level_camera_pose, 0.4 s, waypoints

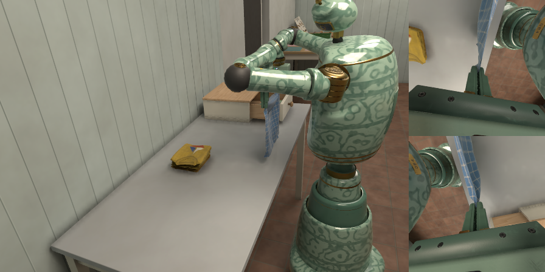R 314 473 1447, 0 100 0, -90 0 44, 3. L 215 473 1239, -3 100 -4, 89 0 -46, 2. Base. Camera 1558, -4 43 90, 100 9 0
R578618612500600500410500544003 L554618560497600496589500454002 B500500500

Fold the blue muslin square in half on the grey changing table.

R579627611500600499410500544005 L555626560498600495589500454004
